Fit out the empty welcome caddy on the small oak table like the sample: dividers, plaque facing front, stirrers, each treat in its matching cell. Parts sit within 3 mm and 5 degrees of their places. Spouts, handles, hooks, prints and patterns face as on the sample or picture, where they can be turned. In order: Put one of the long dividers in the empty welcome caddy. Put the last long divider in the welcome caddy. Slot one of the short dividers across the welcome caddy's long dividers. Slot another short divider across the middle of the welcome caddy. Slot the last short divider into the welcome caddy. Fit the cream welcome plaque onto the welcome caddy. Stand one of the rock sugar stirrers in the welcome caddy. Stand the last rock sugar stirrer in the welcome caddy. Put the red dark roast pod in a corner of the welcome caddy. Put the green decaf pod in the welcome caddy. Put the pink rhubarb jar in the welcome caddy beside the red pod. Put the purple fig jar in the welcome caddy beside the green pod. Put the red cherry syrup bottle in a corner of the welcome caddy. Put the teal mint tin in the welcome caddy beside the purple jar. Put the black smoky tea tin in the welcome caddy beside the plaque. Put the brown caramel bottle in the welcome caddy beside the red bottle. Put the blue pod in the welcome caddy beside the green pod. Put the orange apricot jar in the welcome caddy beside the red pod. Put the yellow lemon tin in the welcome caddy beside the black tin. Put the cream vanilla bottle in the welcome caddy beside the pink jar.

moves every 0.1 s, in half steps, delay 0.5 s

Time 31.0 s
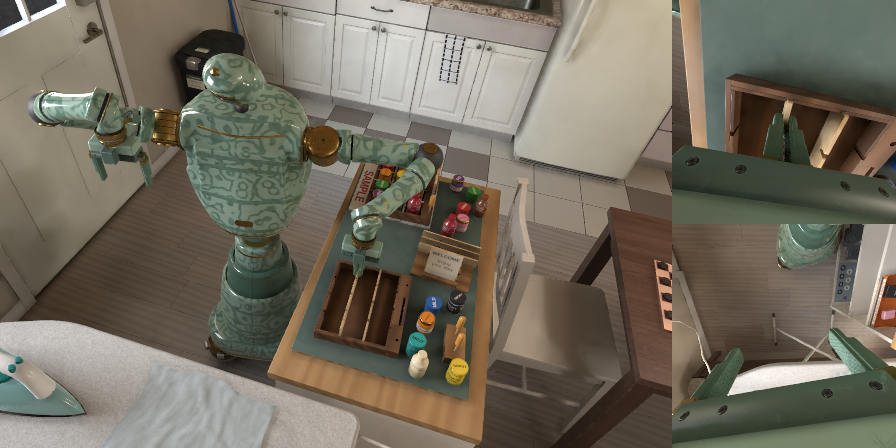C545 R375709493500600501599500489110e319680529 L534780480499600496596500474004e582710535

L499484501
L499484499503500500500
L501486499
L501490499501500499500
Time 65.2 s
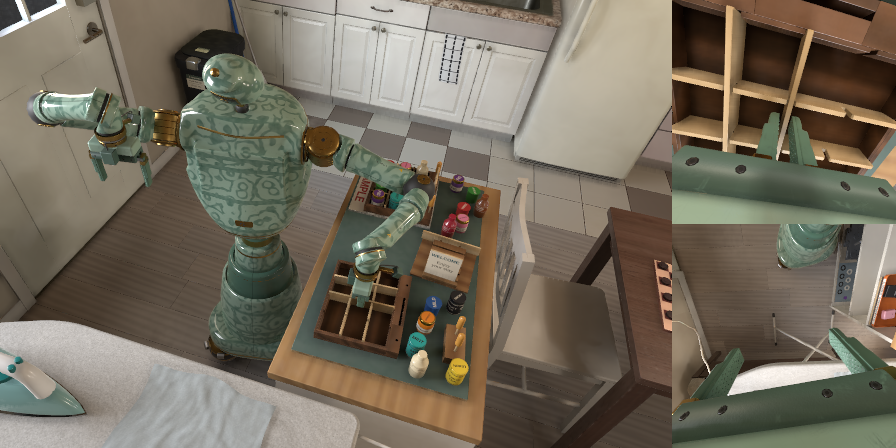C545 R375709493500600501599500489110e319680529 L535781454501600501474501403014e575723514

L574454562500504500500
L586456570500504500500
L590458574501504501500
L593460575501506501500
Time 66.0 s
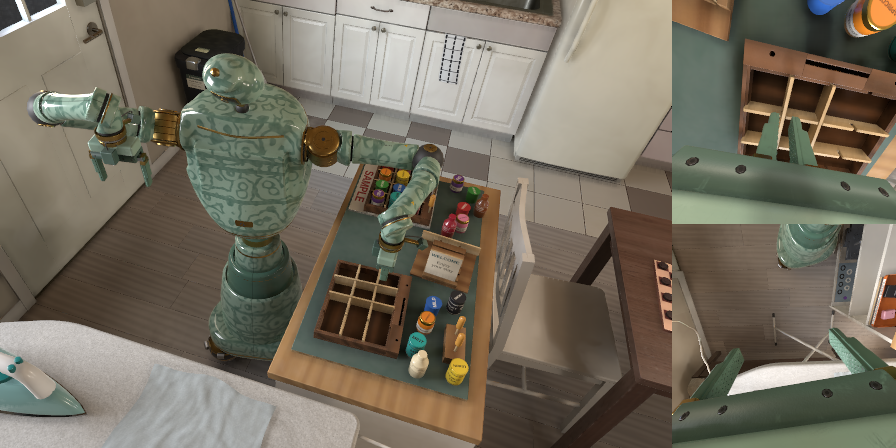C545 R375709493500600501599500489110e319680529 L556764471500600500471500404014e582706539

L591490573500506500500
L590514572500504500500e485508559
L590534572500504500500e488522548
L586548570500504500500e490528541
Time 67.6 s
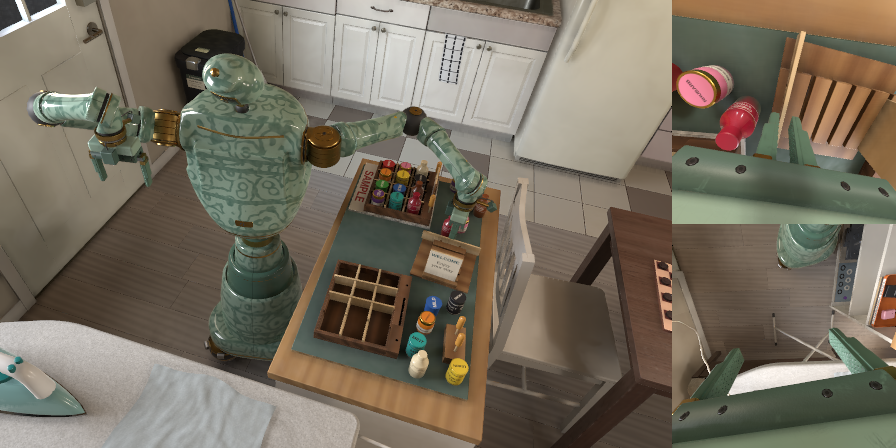C545 R375709493500600501599500489110e319680529 L612773517499600499461499408014e575706578

L504518499503500497500
L503524500
L501526499
L501520501
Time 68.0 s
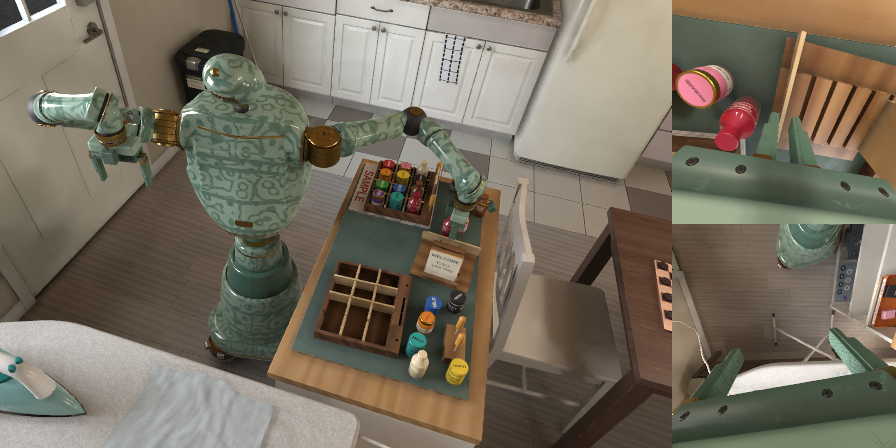C545 R375709493500600501599500489110e319680529 L612774517499600500462499408014e575706578

L500512500499498499500
L499506501
hold
hold
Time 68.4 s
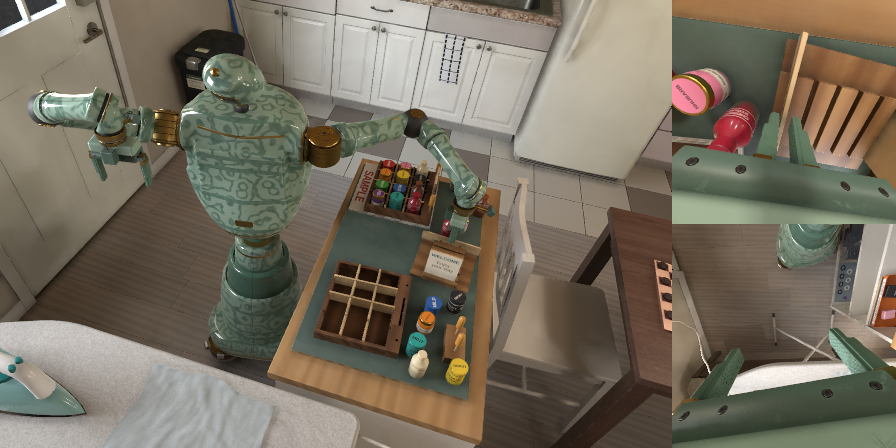C545 R375709493500600501599500489110e319680529 L613778517500600501462501408014e576707577

L500500500500500500486
hold
hold
hold
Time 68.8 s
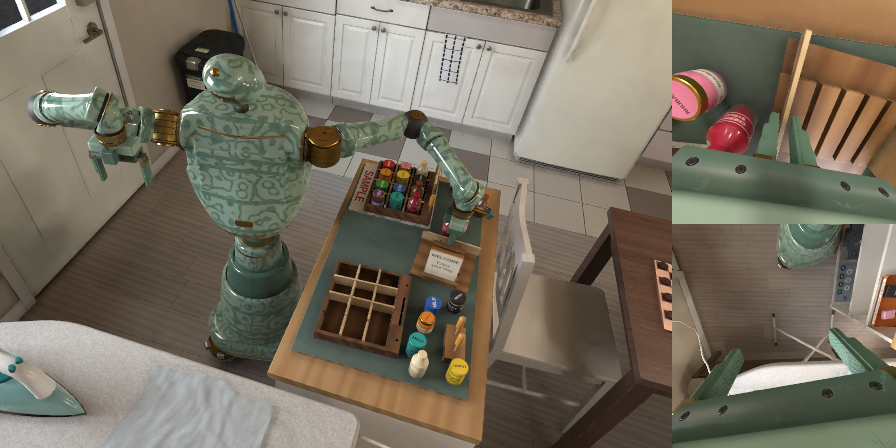C545 R375709493500600501599500489110e319680529 L612780517501600501462501407014e576708577

hold
hold
L500488500e499504504
L499476499
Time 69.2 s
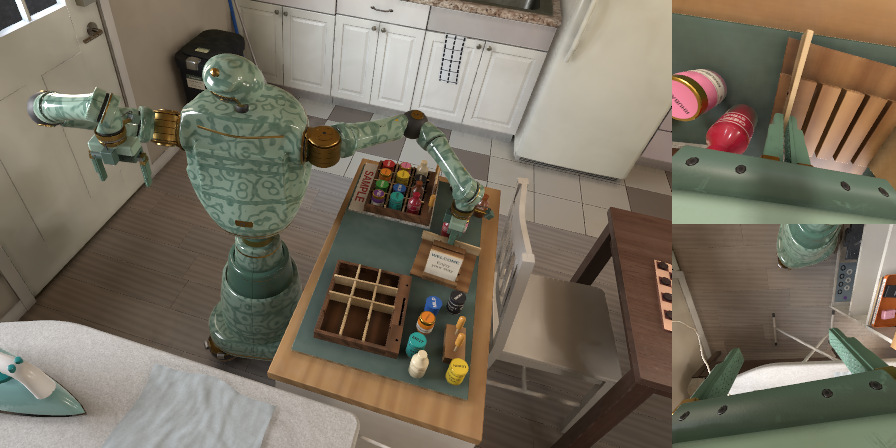C545 R375709493500600501599500489110e319680529 L613780517501600501462501407004e576708577

L489458491
L478444480
L462434464
L447430451500498500500
L437428441e506472475
L431430436500496503500
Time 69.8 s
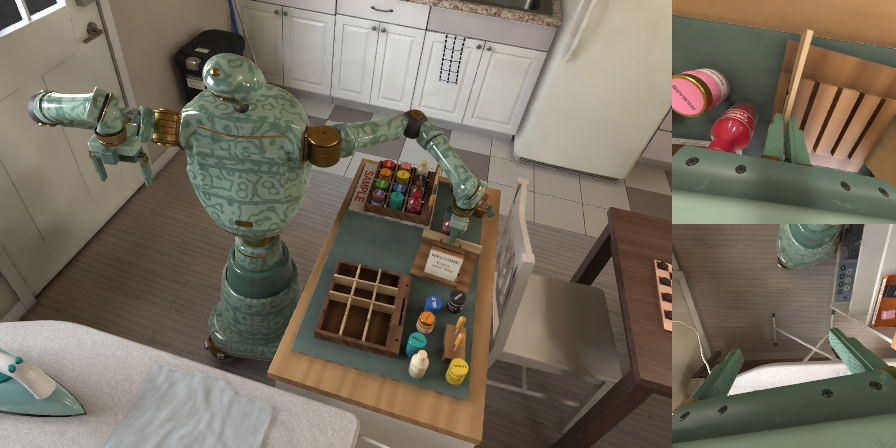C545 R376709493500600501599500489110e319680529 L612776516501600501462501407004e576707577

L427436434
L426442433499498501500
L423460430499496501500
L420478427e515502435
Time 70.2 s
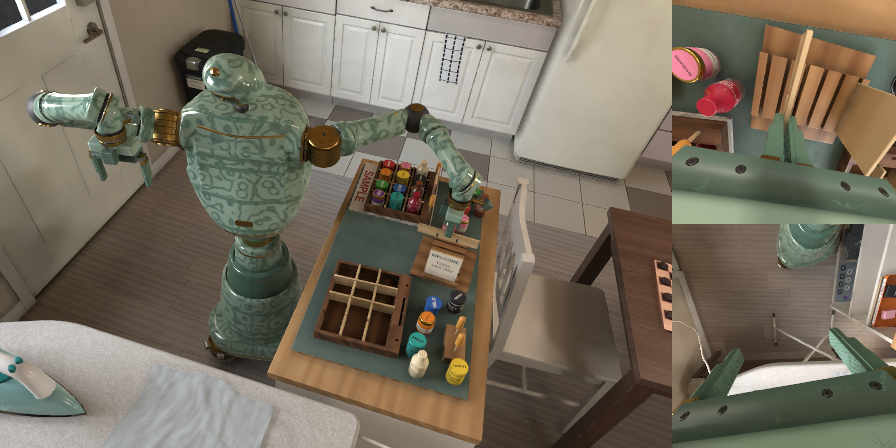C545 R375709493500600501599500489110e319680529 L602761506502600501463501407004e576700574

L417500421499496501500e516518425
L416516420499496501500e515528418
L416526423e511538411
L416528423499498501500
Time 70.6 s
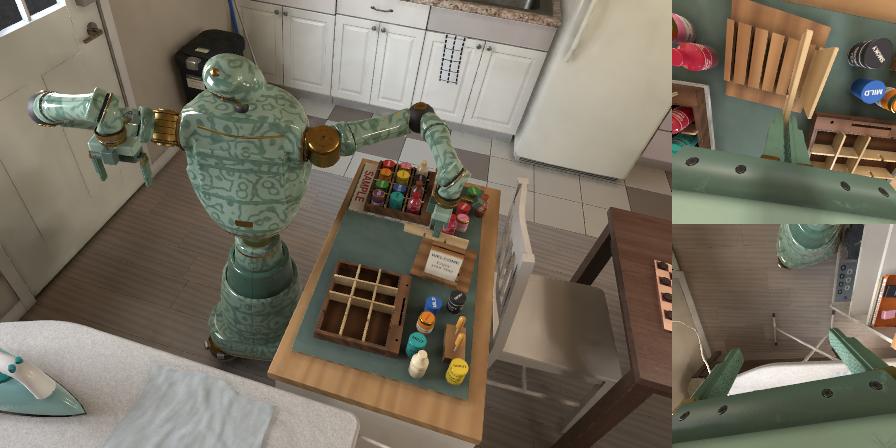C545 R375709493500600501599500489110e319680529 L586749492501600500466501406004e579695564

L419530423499496501500
L416530423499496501500
L416530423497496500500
L416530423497496500500
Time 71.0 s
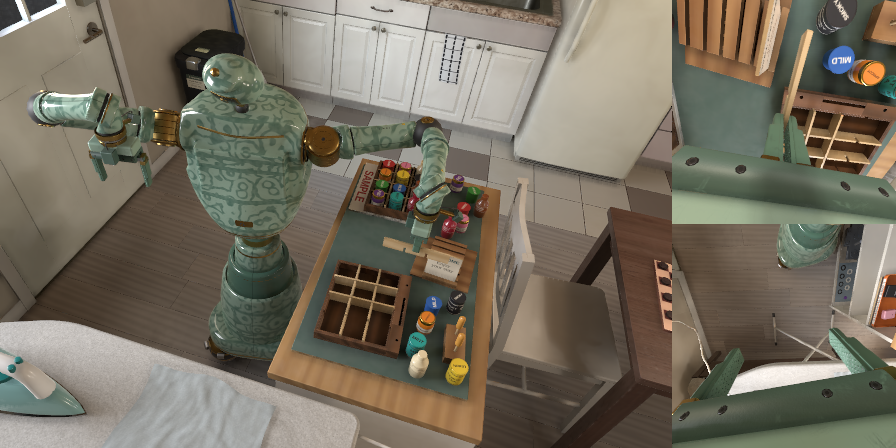C545 R375709493500600501599500489110e319680529 L568752475500600500468500405004e582700546

L417530424497496500500
L422532428
L434532438499498501500
L451530453
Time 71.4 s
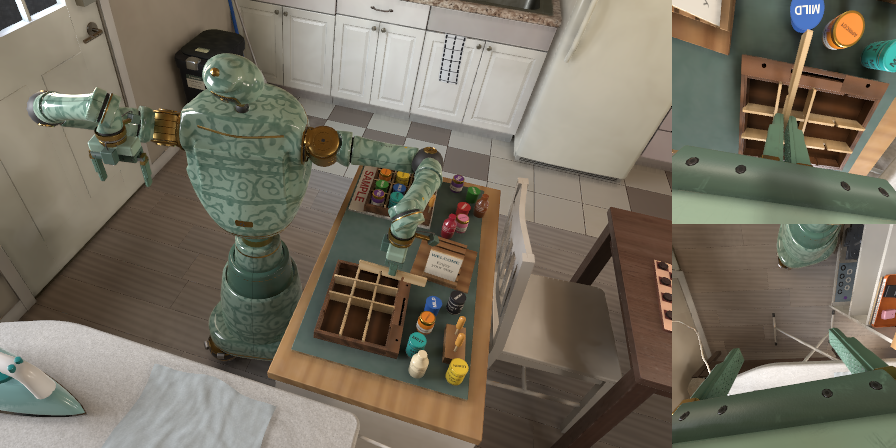C545 R375709493500600501599500489110e319680529 L551758458500600499471499404004e579714524

L471526473
L487518490499498499500
L497510497
L500502500
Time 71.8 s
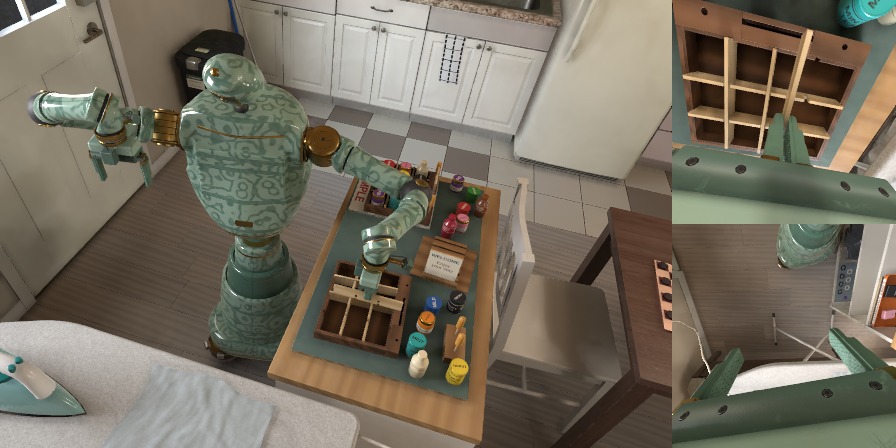C545 R375709492500600501599500489110e319680529 L534765443499600499473499404004e570725505

hold
hold
L501500501
L504504501
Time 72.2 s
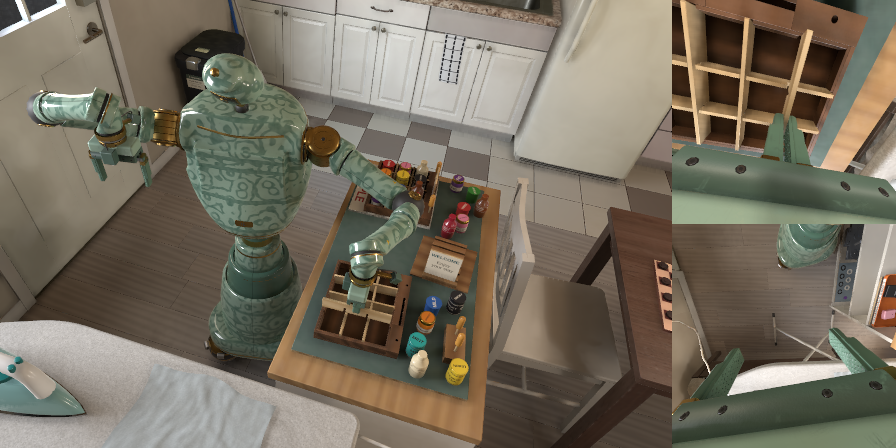C545 R375709493500600501599500489110e319680529 L530769439500600498474498404004e566729501

L506506500501500499500
L504508499
L501512499501500499500
L501516501
L501516501
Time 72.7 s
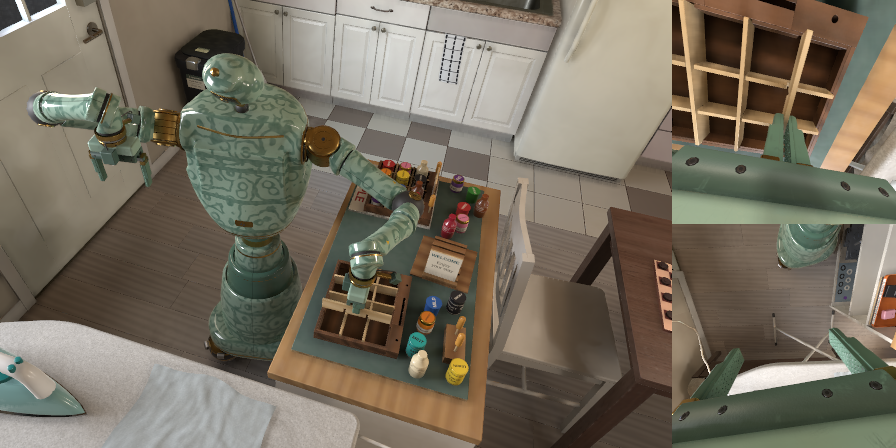C545 R375709493500600501599500489110e319680529 L530770439500600498474498404004e566729501

L501512501
L500510503
L500508503
hold
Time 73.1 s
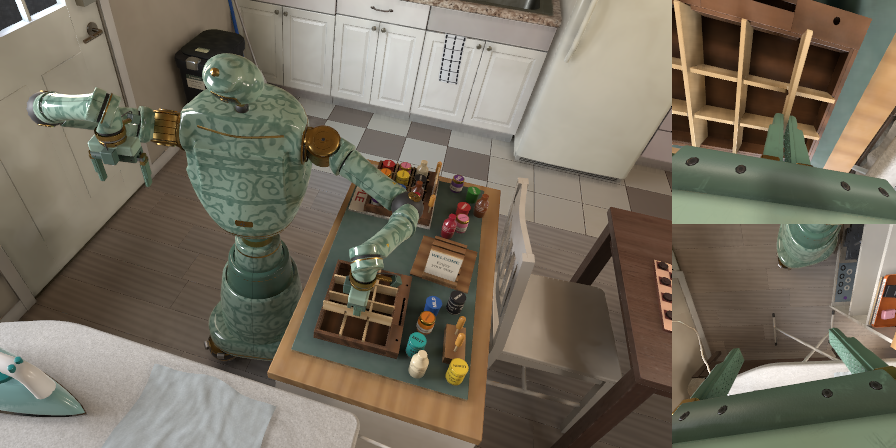C545 R375709493500600501599500489110e319680529 L531773438501600499474500404004e566730501

L497508503
hold
L497508500
L500508500
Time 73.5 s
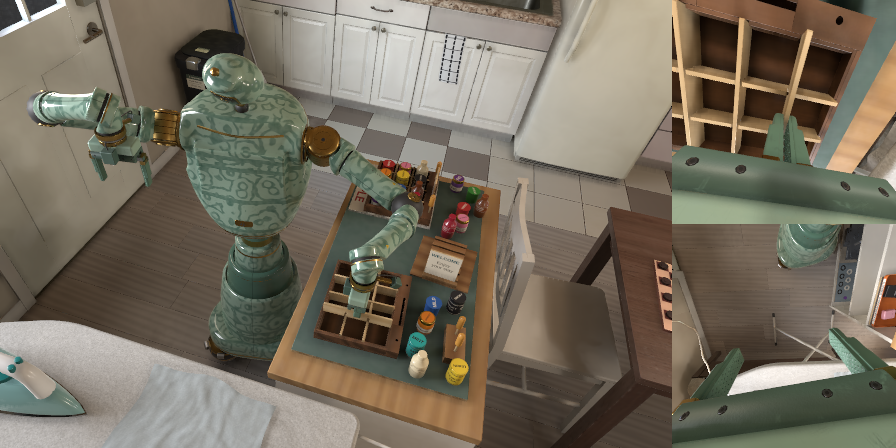C545 R375709493500600501599500489110e319680529 L531774438501600499474499403004e566730501

hold
L501510501
L501512501
L500516503
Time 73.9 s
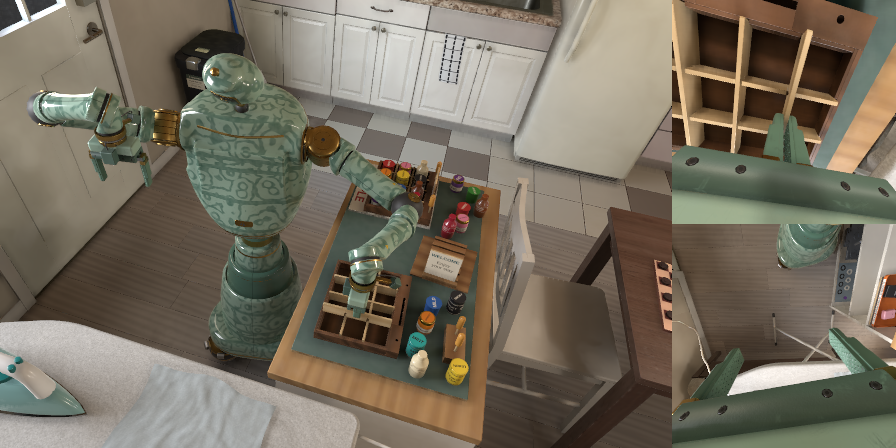C545 R375709493500600501599500489110e319680529 L531774438501600499474499403004e566730501

L499520501
L499528501
L500536503
L500542503
L499542501
L497538503
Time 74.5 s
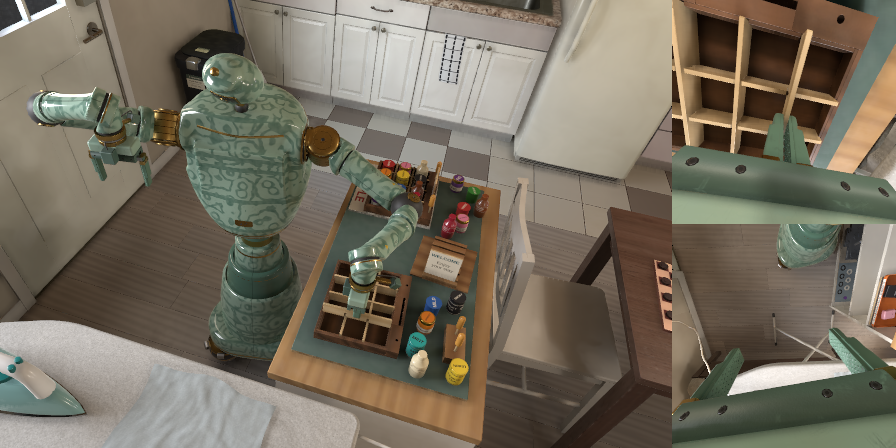C545 R375709493500600501599500489110e319680529 L531775438501600498474499403004e566731501

hold
hold
hold
L499504501501500501500
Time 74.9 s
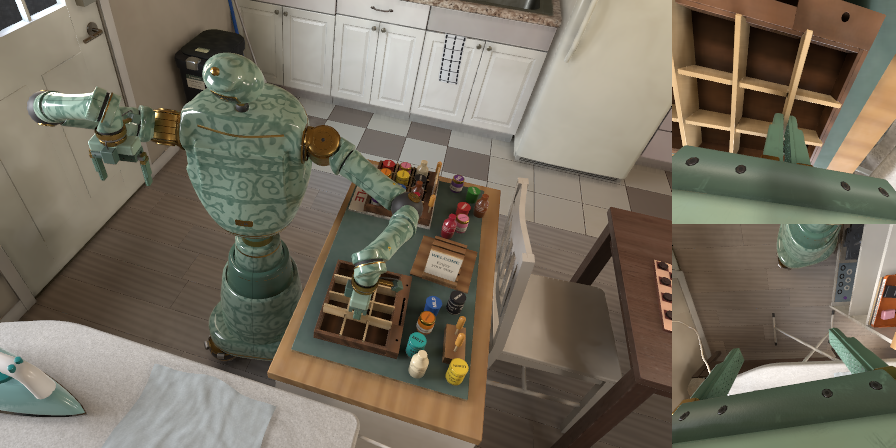C545 R375709493500600501599500489110e319680529 L531778438499600498474498403004e566733502

L500502500
L499502501
hold
hold
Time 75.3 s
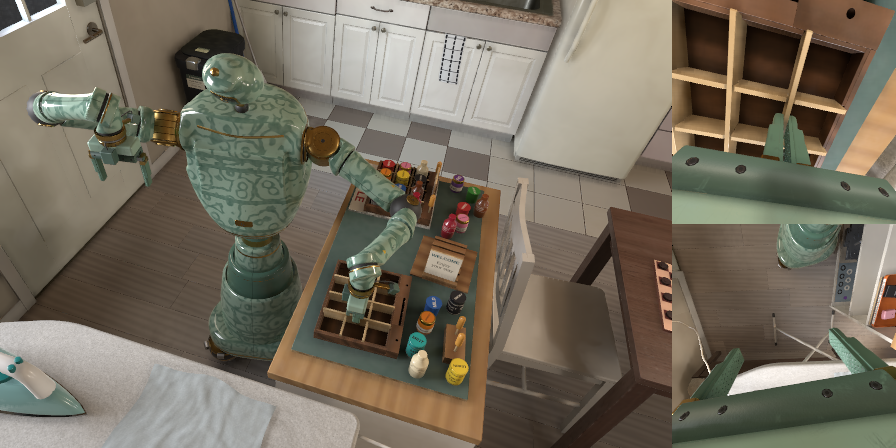C545 R375709493500600501599500489110e319680529 L531780438502600498474499403004e565733502

hold
L497504500
L499504499
L500504500
hold
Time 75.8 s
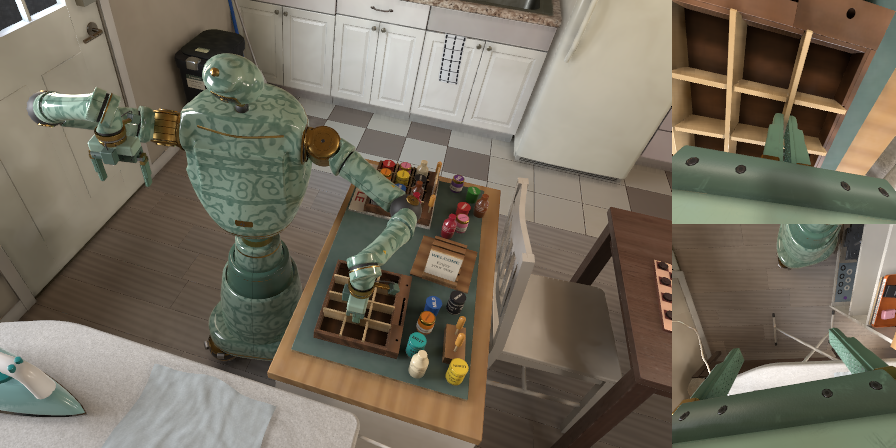C545 R375709493500600501599500489110e319680529 L531780438502600499474499403004e565733502

L500506503
hold
hold
L499508501
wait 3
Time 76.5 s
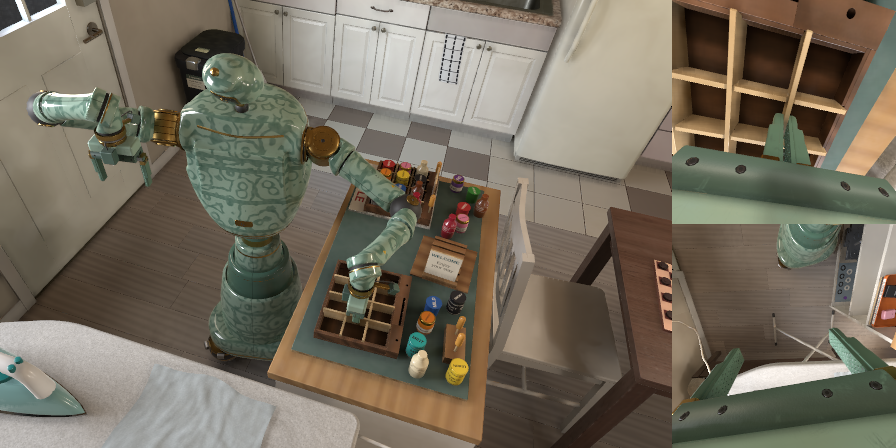C545 R375709493500600501599500489110e319680529 L531780438502600498474499403004e565733502

L499508501501500501500
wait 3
L499506501
L499506501501500499510
hold
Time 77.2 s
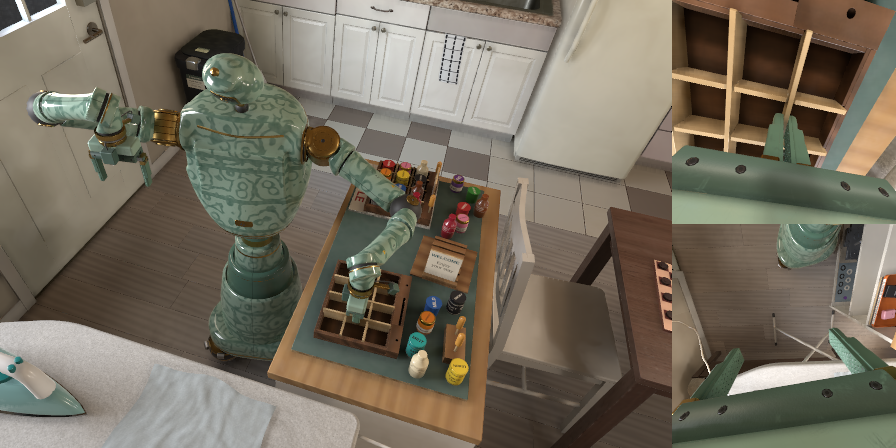C545 R375709493500600501599500489110e319680529 L531780438502600498474499403004e565733502

hold
hold
hold
L501488501
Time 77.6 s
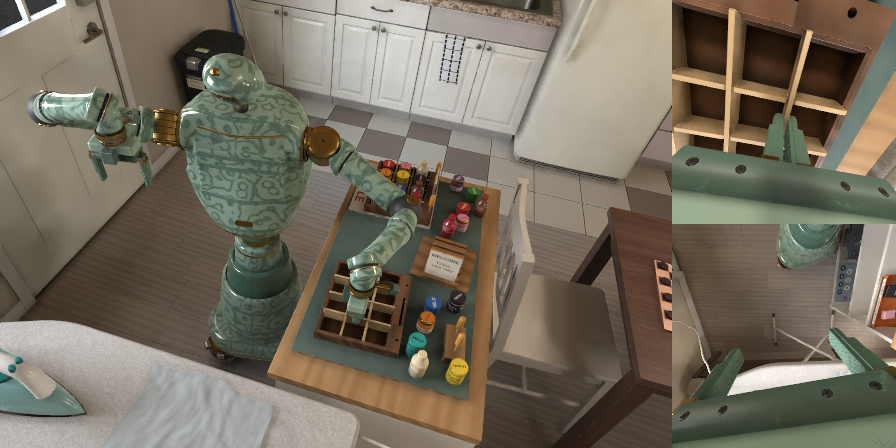C545 R375709493500600501599500489110e319680529 L531780438501600499474499403009e565733502

L503478503
L514466509
L528458520499502501500
L552454536
L570456549497504503500
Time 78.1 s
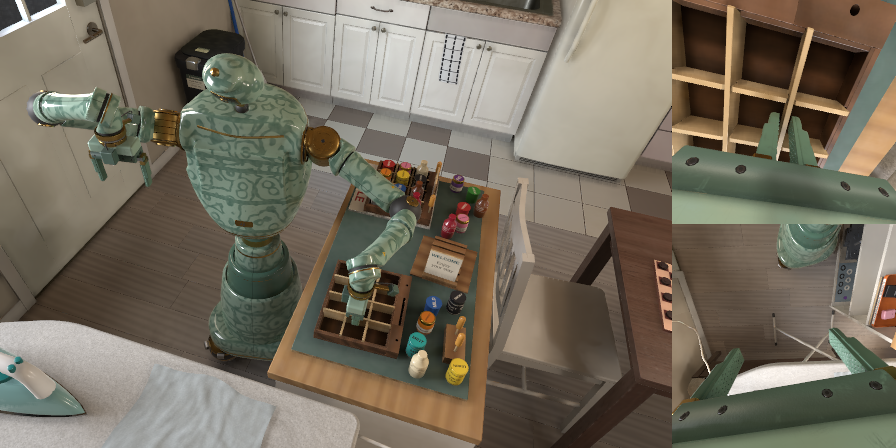C545 R375709493500600501599500489110e319680529 L531781439502600499474500403014e565733502

L583462556497506503500
L588466559497506503500
L591466562499504501500
L593464563499504501500
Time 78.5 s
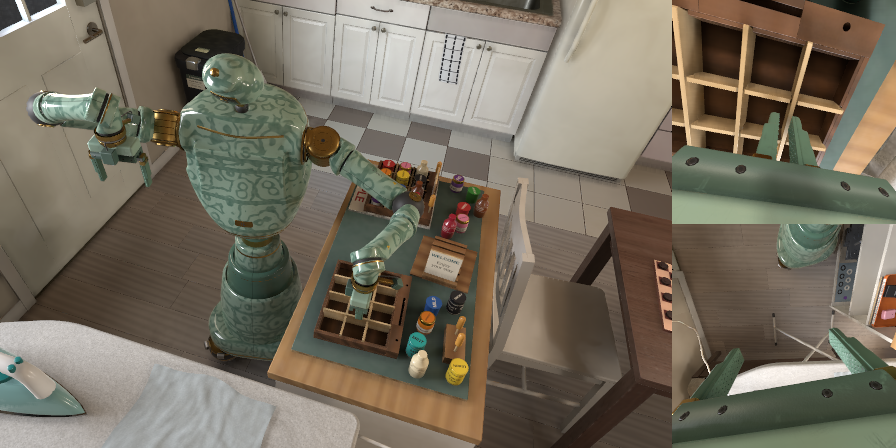C545 R375709492500600501599500489110e319680529 L535773441501600498473499404014e570728507

L591466562497506503500
L591466562497506503500e506426586
L591466562496504501500e499444579
L593466563496504501500e494452573
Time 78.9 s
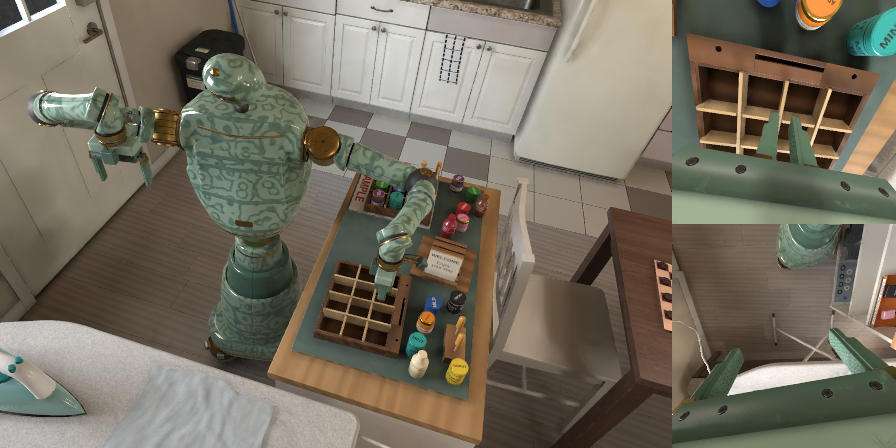C545 R375709493500600501599500489110e319680529 L553765453499600496470496405014e580715526

L591470562499506501500e491462562
L586474559499506501500e491476551
L572484547499504501500
L555496536499502501500
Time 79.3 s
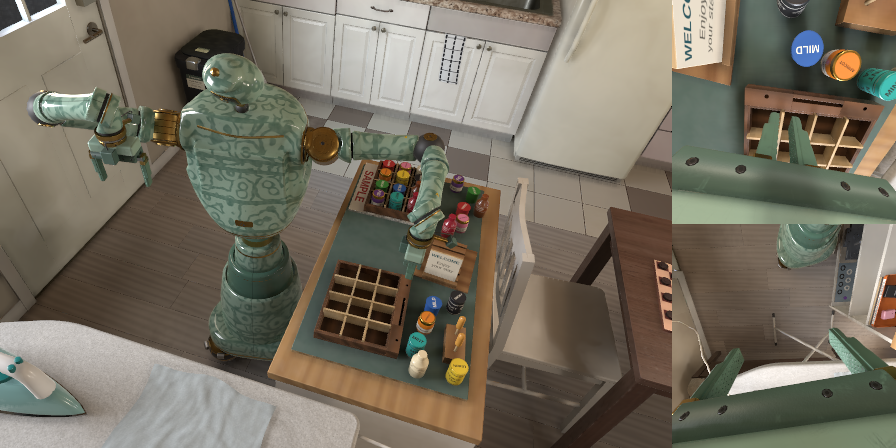C545 R375709493500600501599500489110e319680529 L572758467498600494466494406014e581699544

L534504523500502500500
L517508511
L506506503
hold
